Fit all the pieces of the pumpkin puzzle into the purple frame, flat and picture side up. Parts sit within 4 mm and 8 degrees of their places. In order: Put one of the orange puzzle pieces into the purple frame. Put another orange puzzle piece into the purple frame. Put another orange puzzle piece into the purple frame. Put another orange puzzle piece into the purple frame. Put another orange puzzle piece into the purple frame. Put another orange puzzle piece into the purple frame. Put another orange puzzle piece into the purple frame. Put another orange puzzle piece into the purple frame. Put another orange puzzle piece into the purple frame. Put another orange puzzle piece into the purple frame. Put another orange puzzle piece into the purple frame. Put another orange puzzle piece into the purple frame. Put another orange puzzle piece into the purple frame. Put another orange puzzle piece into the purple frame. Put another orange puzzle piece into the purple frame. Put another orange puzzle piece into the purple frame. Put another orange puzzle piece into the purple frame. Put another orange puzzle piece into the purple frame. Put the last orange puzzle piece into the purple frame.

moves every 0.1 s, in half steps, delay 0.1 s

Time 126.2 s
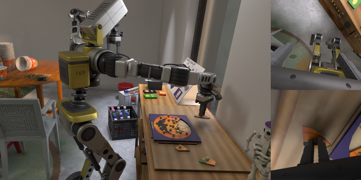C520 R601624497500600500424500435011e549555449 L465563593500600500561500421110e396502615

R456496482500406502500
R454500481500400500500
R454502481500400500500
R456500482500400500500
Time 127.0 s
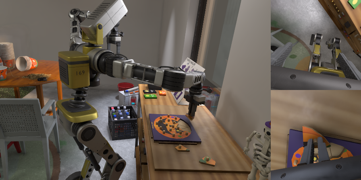C520 R584621490500600500546500411011e540555433 L465563593500600500561500421110e396502615

R462500484500412500500
R471502488500434502500
R483504493500460502500
R492504497500482500500
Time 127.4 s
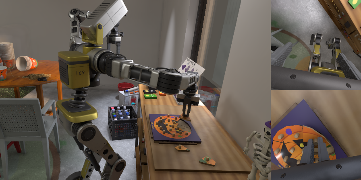C520 R575621486500600500593500464011e535555427 L465563593500600500561500421110e396502615

hold
R500500500
hold
R500508500
R500522500
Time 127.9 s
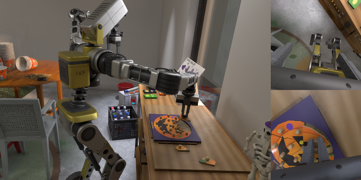C520 R574621486500600500596500471011e535555426 L465563593500600500561500421110e396502615

R500530500
R500524500
R500518500
R502514500
